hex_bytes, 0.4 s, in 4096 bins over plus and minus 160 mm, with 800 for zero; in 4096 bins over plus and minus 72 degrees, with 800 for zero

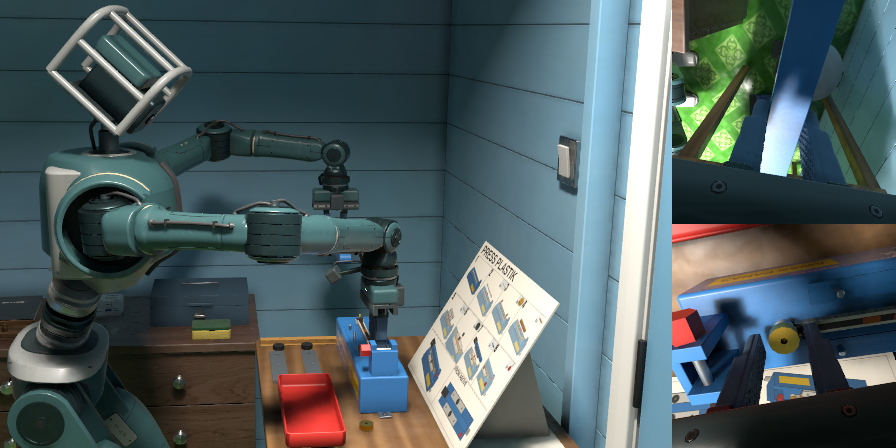R 86 576 1613, 0 100 0, -18 0 98, 33. L 5 505 2187, 0 100 -1, 99 0 12, 25. Base. Camera 1477, 0 21 98, 100 -2 0

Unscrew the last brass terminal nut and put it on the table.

80B7FD7FD8027F8DADB30800800800800800800FFA800800800
